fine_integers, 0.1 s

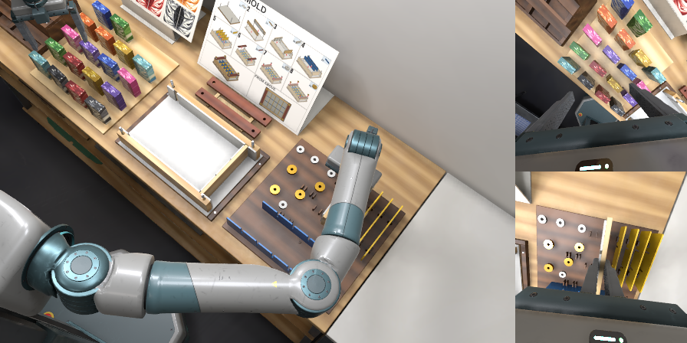R 604 -590 120, 1 0 -100, -16 -99 0, 13. L 599 305 223, 0 0 -100, 64 -76 0, 128. Camera 45 -619 1379, 36 19 -91, 47 -88 0
60412,-59019,11994,-31287,2585,-85,1318,59855,30521,22310,29507,10781,-82,12800

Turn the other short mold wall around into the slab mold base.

60171,-53967,16158,-31341,-1522,-65,17,59868,30544,22294,29499,10777,-84,12800
